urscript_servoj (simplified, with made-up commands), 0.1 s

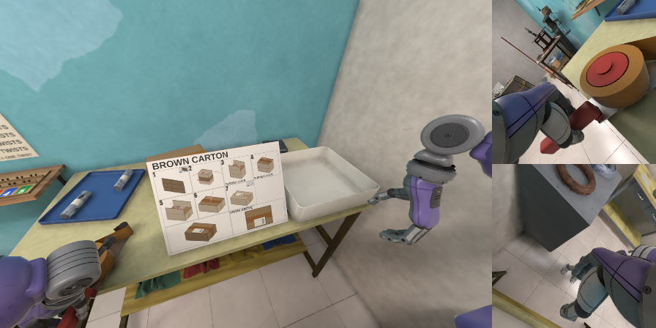R joints 50 96 -37 116 -74 93 13, 313 -398 194, 42 23 -88, -90 -6 -44, 60, tips 15 9 124, 21 84 125, 4 84 125, -13 85 121. L joints 76 70 -95 121 47 -103 142, 300 373 23, -17 1 -98, -6 -100 0, 17, tips 15 -26 124, 21 -58 125, 3 -58 125, -13 -58 121. Torso joints 499. Base. Camera 132 -16 547, 78 -15 -60, -19 -98 0
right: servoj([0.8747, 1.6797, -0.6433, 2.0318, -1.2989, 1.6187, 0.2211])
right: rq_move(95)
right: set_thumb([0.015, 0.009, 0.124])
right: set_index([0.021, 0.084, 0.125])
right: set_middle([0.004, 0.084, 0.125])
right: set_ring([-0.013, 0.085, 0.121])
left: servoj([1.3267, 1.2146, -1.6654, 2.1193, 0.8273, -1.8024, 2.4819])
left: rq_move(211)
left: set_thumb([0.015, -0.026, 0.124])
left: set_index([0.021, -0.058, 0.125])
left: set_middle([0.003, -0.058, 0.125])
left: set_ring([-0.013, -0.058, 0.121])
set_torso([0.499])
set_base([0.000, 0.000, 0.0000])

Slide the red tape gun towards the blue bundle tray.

right: servoj([0.8749, 1.6795, -0.6430, 2.0324, -1.2991, 1.6190, 0.2219])
right: rq_move(94)
right: set_thumb([0.015, 0.010, 0.124])
right: set_index([0.021, 0.085, 0.125])
left: servoj([1.3298, 1.2268, -1.6705, 2.1179, 0.8037, -1.7834, 2.4412])
left: rq_move(249)
left: set_thumb([0.017, -0.046, 0.118])
left: set_index([0.020, -0.046, 0.121])
left: set_middle([0.004, -0.052, 0.122])
left: set_ring([-0.012, -0.056, 0.120])
